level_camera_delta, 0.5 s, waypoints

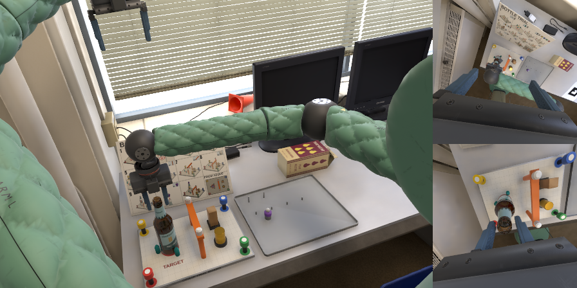R -239 620 667, 0 100 0, 94 0 33, 42. L -255 171 803, 0 100 0, 89 0 46, 110. Base. Camera 1585, -5 54 84, 100 10 0

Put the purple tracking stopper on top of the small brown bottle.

R503467502 L500500500 B500500500
